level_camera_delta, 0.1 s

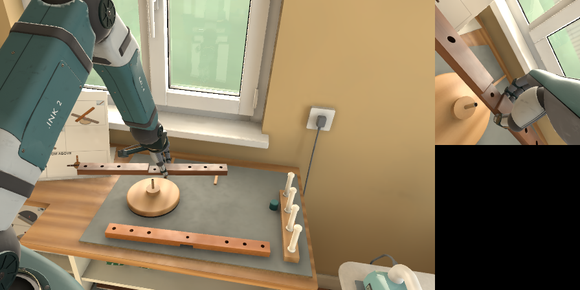R -126 587 766, 23 97 2, -8 0 100, 30, tips 15 24 124, 23 69 125, 6 69 125. Base. Camera 706, 4 54 84, 100 -7 0

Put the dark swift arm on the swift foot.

R499501497500500500485t502528491i499487496m500487495 B500500500
